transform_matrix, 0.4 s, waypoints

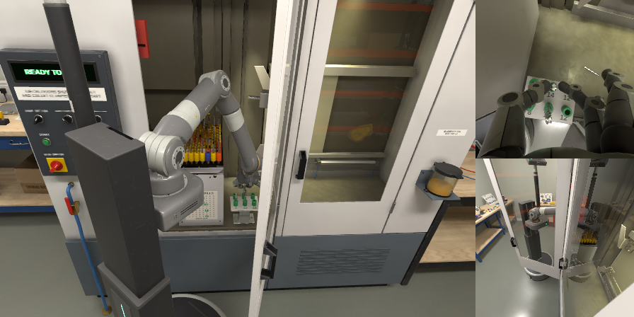R 647 94 812, 38 36 -85, 76 -65 6, 13, tips 0 -20 176, 30 95 176, 0 17 178, -30 95 176. Base. Camera -384 -620 1717, 69 52 -51, 61 -79 3
matrix: 0.532 0.759 0.376 0.647 0.668 -0.649 0.364 0.094 0.520 0.058 -0.852 0.812; gripper: 0.013; thumb: 0.000 -0.020 0.176; index: 0.030 0.095 0.176; middle: 0.000 0.017 0.178; ring: -0.030 0.095 0.176
base: 0.000 0.000 0.000

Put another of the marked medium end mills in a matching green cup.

matrix: 0.530 0.765 0.366 0.648 0.677 -0.642 0.361 0.095 0.511 0.056 -0.858 0.852; gripper: 0.017; thumb: 0.000 -0.021 0.176; index: 0.030 0.111 0.167; middle: 0.000 0.019 0.178; ring: -0.030 0.111 0.167
base: 0.000 0.000 -0.001
